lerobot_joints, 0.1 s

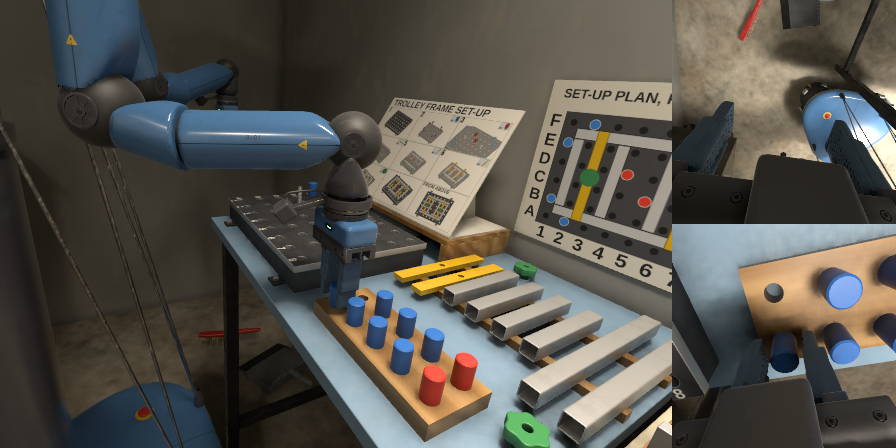R joints 35 -9 104 0 -95 -32, 324 -385 47, 0 0 -100, -5 -100 0, 36. L joints 35 13 94 0 -107 -35, 433 464 132, 0 0 -100, 0 -100 0, 94. Torso joints 832. Base. Camera 35 -772 331, 54 77 -34, 83 -55 9
{"right_j1.pos": 34.8, "right_j2.pos": -9.5, "right_j3.pos": 104.1, "right_j4.pos": 0.0, "right_j5.pos": -94.5, "right_j6.pos": -31.7, "right_grip.pos": 38, "left_j1.pos": 35.1, "left_j2.pos": 12.9, "left_j3.pos": 93.7, "left_j4.pos": 0.0, "left_j5.pos": -106.5, "left_j6.pos": -35.1, "left_grip.pos": 100, "t1.pos": 831.6, "forward.pos": 0.0, "left.pos": 0.0, "turn_left.pos": 0.0}

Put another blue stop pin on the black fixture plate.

{"right_j1.pos": 34.8, "right_j2.pos": -9.5, "right_j3.pos": 102.6, "right_j4.pos": 0.0, "right_j5.pos": -92.9, "right_j6.pos": -31.7, "right_grip.pos": 38, "left_j1.pos": 35.2, "left_j2.pos": 12.9, "left_j3.pos": 93.7, "left_j4.pos": 0.0, "left_j5.pos": -106.5, "left_j6.pos": -35.2, "left_grip.pos": 100, "t1.pos": 831.6, "forward.pos": 0.0, "left.pos": 0.0, "turn_left.pos": 0.0}
